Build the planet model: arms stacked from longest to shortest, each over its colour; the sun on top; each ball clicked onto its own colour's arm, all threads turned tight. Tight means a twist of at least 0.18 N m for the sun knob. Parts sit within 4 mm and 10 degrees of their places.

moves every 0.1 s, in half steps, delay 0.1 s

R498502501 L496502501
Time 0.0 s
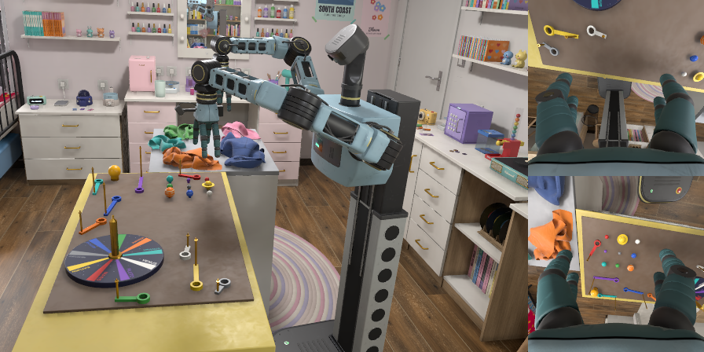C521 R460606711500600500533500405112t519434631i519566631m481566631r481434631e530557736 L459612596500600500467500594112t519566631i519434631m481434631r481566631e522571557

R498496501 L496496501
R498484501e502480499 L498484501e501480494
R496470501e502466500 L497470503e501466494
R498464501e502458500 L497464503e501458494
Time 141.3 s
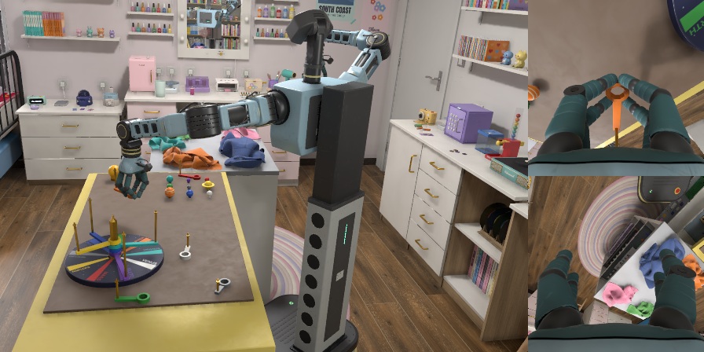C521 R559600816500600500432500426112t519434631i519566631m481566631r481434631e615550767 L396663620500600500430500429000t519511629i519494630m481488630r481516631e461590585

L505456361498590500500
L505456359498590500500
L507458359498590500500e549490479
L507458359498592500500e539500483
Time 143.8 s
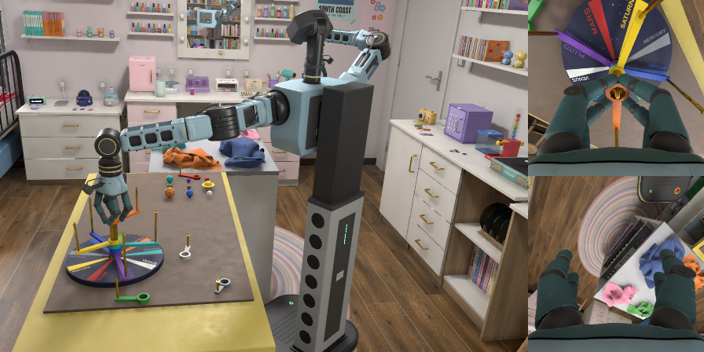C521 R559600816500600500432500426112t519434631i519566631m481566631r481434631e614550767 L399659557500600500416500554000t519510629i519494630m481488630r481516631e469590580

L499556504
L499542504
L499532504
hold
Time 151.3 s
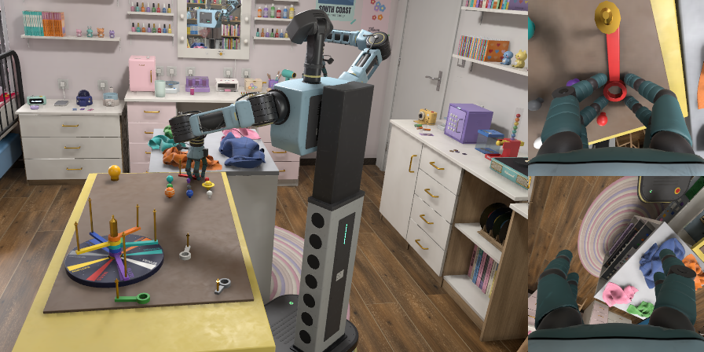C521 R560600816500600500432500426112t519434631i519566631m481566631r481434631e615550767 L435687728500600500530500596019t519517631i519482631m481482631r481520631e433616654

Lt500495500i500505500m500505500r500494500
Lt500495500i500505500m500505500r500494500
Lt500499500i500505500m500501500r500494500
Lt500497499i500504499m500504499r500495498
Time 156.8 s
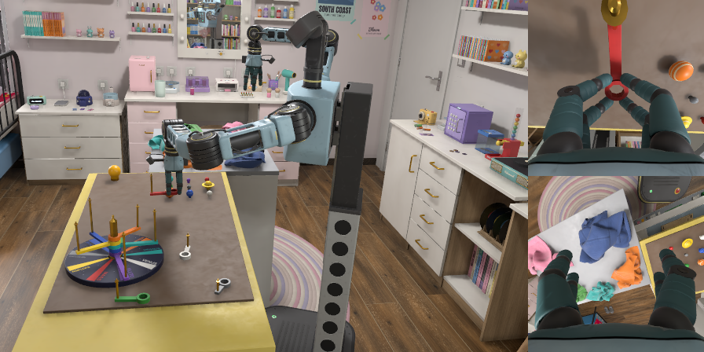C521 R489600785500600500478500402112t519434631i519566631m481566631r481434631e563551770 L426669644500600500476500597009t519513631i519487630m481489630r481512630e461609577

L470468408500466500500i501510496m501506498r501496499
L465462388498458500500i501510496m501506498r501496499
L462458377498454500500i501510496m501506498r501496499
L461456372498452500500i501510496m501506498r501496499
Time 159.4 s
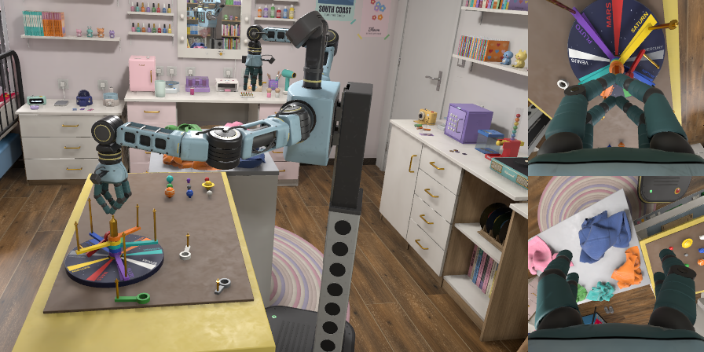C521 R489600784500600500478500402112t519434631i519566631m481566631r481434631e563551770 L399647558500600501402500522000t518505631i519493631m481494631r481506631e475598554

L497500505498494501500t500497499i500506498m500505498
L494500509498488501500t500499499i500504498m500503498r500496498
L492498514495478505500t500503499i500499499m500498499r500502499
L489498518494472507500t500506500i500496500m500495500r500505500
L489498520492468508500t500509500i500492500m500492500r500508500
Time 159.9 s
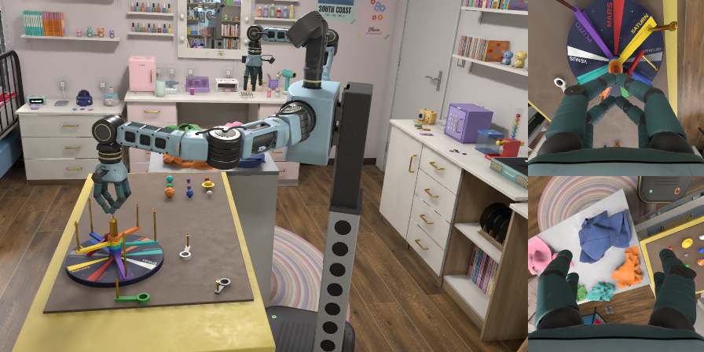C521 R489600784500600500478500402112t519434631i519566631m481566631r481434631e563551770 L399647559498600498401498514000t518507631i519492631m481493631r481507631e475598554

L487500517492468508500t500506500i500494500m500494500
L487500519492466508500t500506500i500493500m500493500r500507500
L487500519494466509500t500505500i500495500m500494500r500506500
L489502520494466509500t500505500i500495500m500495500r500505500
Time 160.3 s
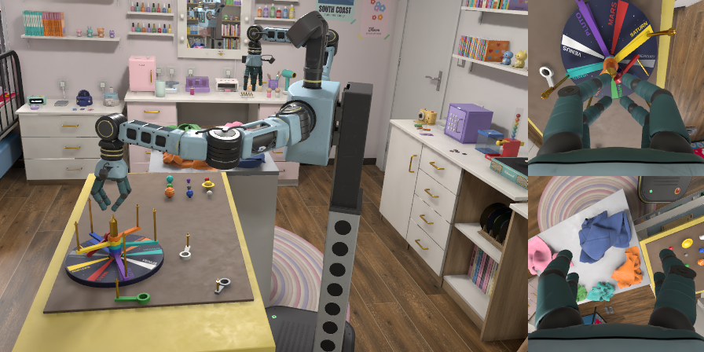C521 R489600784500600500478500402112t519434631i519566631m481566631r481434631e563551770 L397646562494600493400493493015t518516631i519485631m481485631r481515631e474598554

L489504520494468509500t500505500i500494500m500495500r500505500
L489508520495468511500t500504500m500496500r500504500
L487510519495468511500t500505500i500494500m500494500r500506500
L487516519495466511500
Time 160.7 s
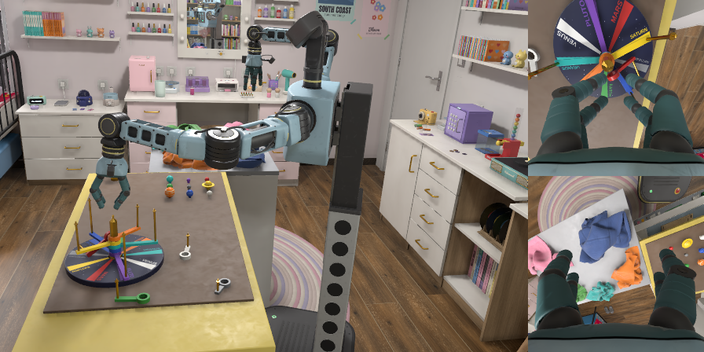C521 R489600784500600500478500402112t519434631i519566631m481566631r481434631e563551770 L395647565489599488404486474026t518522631i519479631m481479631r481521631e474599555

L487520519495466511500t500505500i500495500m500494500r500505500
L487524519497466514500m500496500r500504500
L487526519497468514500t500505500i500495500m500495500r500505500
L489528520497468514500
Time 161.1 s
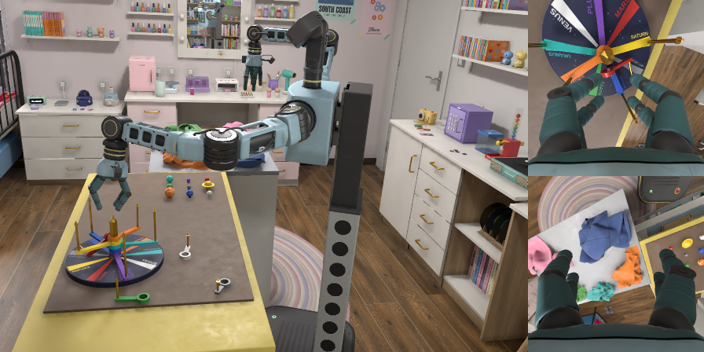C521 R489600784500600500478500402112t519434631i519566631m481566631r481434631e563551770 L393650568485597482413479455037t518527631i519474631m481473631r481526631e473601556

L489530520497470514500t500503500i500496500m500496500r500504500
L489538518497474512500t500502500
L492546514498480508500
L494550509499488506500
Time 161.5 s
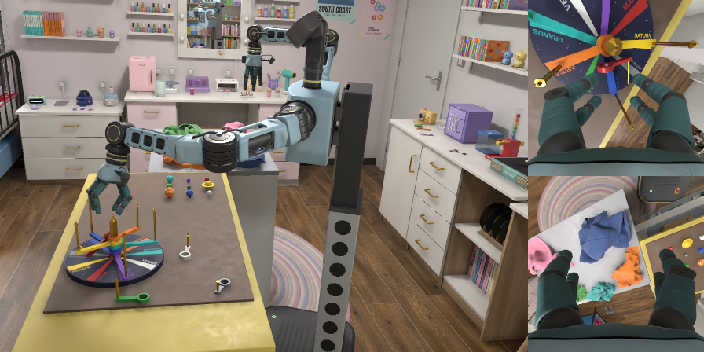C521 R489600784500600500478500402112t519434631i519566631m481566631r481434631e563551770 L391656570481596478424471441044t518530631i519470631m481470631r481530631e472603558

L497548505
L497534503500498502500
L499520504
hold
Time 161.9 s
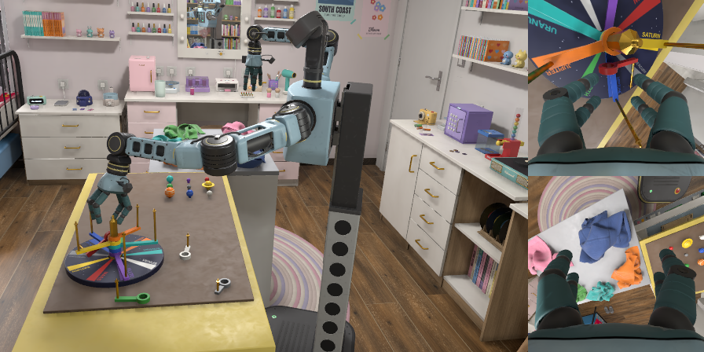C521 R489600784500600500478500402112t519434631i519566631m481566631r481434631e563551770 L390663571481595476427470438045t518531631i519470631m481469631r481531631e472605558

L500504502
hold
hold
hold
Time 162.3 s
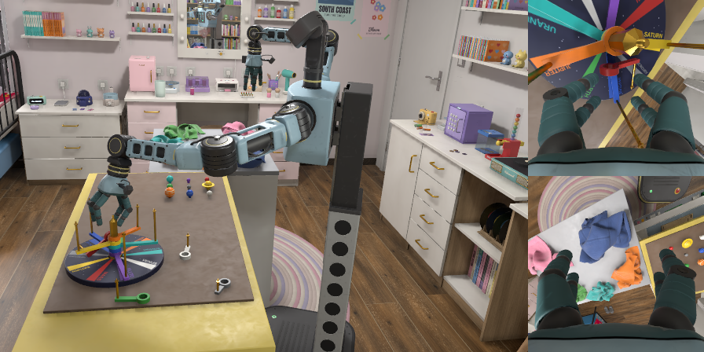C521 R489600784500600500478500402112t519434631i519566631m481566631r481434631e563551770 L391664571480595476427470438045t518531631i519470631m481469631r481531631e472605558

hold
hold
L499500504
L499498506
hold
L499500504
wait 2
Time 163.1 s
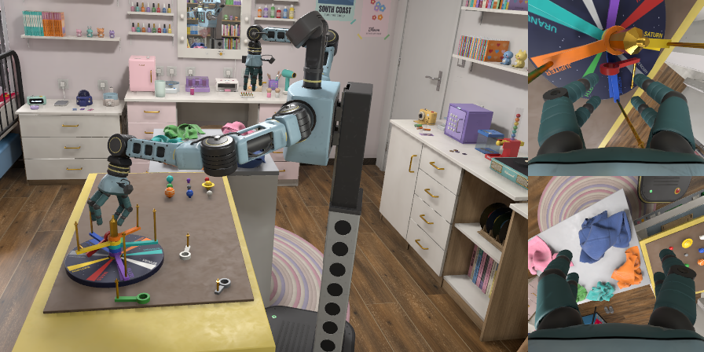C521 R489600784500600500478500402112t519434631i519566631m481566631r481434631e563551770 L391664571480595476427470438045t518531631i519470631m481469631r481531631e472605558

L498512501500500498500
L498526500
L496538499500500498500
L496544499500500498500
L498542500
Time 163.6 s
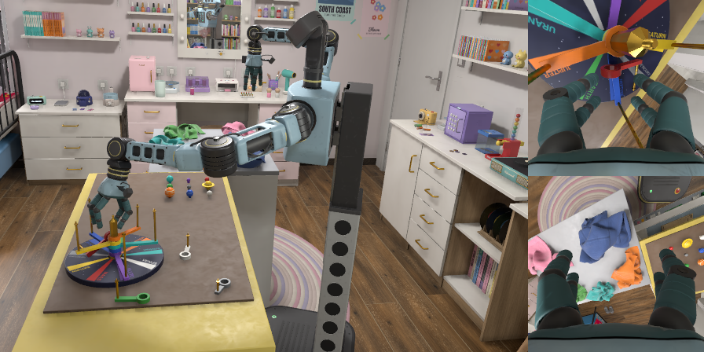C521 R489600784500600500478500402112t519434631i519566631m481566631r481434631e563551770 L390668571481595477427471438045t518531631i519470631m481469631r481531631e471607559

L498536501
L500528502
L500522502
L498514501
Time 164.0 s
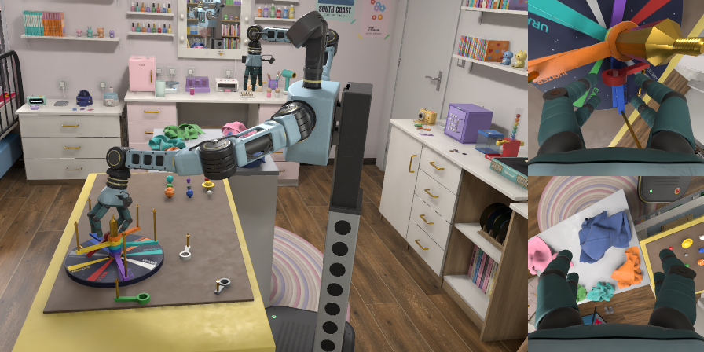C521 R489600784500600500478500402112t519434631i519566631m481566631r481434631e563551770 L390674571482596477427471438045t518531631i519470631m481469631r481531631e471609560

hold
hold
L499502504t500495500i500505500m500505500r500495500
hold
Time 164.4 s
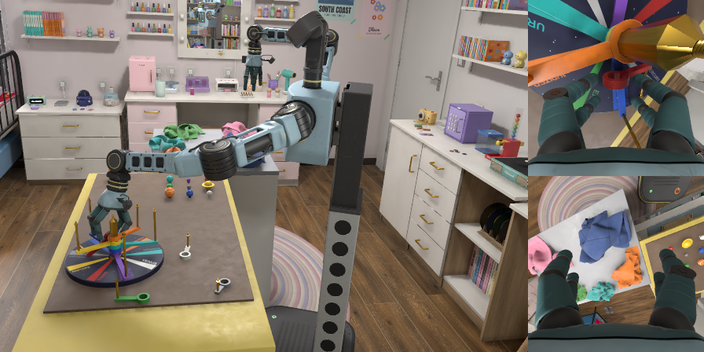C521 R489600784500600500478500402112t519434631i519566631m481566631r481434631e563551770 L390675570482596477427471438045t518531631i519470631m481469631r481531631e471609561

Lt500495500i500505500m500505500r500495500
Lt500495500i500505500m500505500r500495500
Lt500495500i500505500m500505500r500495500
Lt500495500i500505500m500505500r500495500
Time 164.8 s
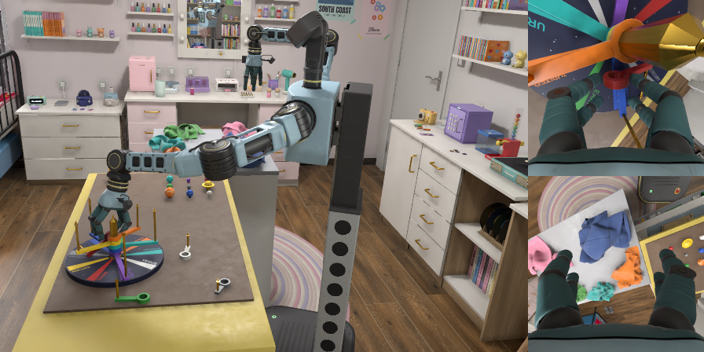C521 R489600784500600500478500402112t519434631i519566631m481566631r481434631e563551770 L390675571482596477427471438032t518524631i519476631m481475631r481525631e471609561

Lt500499500i500501500m500505500r500495500
Lm500505500r500495500
Lm500505500r500495500
Lm500505500r500495500
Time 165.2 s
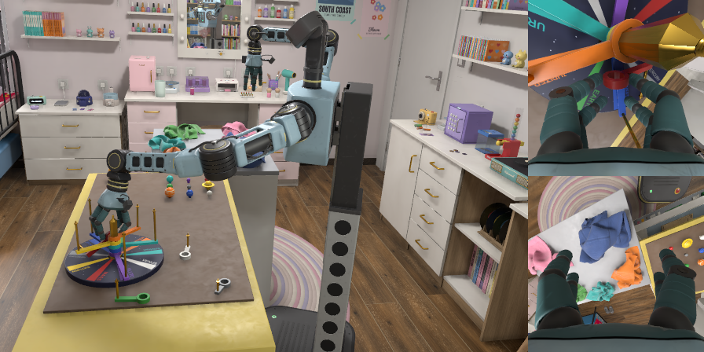C521 R489600784500600500478500402112t519434631i519566631m481566631r481434631e563551770 L390675571482596477427471438031t518523632i519476632m481481631r481519631e471609561

Lm500505500r500495500
Lm500505500r500495500
Lm500505500r500495500
Lm500505500r500495500
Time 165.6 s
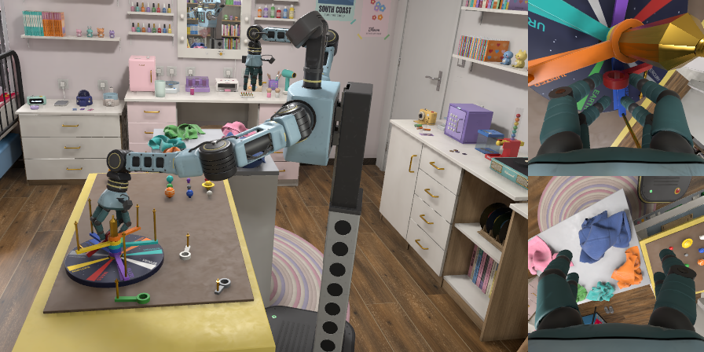C521 R489600784500600500478500402112t519434631i519566631m481566631r481434631e563551770 L390675571482596477427471438031t518523632i519476632m481487631r481513631e471609561

Lm500505500r500495500
Lm500505500r500495500
Lm500505500r500495500
Lt500496499i500505499m500503499r500497499
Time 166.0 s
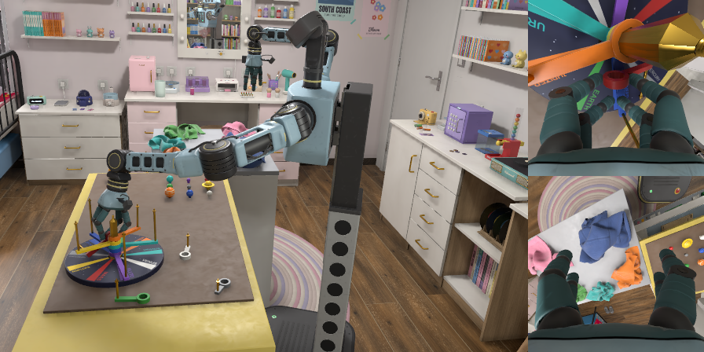C521 R489600784500600500478500402112t519434631i519566631m481566631r481434631e563551770 L390675571482596477427471438031t518523632i519476632m481492631r481508631e471609561

Lt500492497i500512496m500509495r500491495
Lt500487496i500519494m500515492r500485492
Li500520493m500516491r500484491
Lt500488496
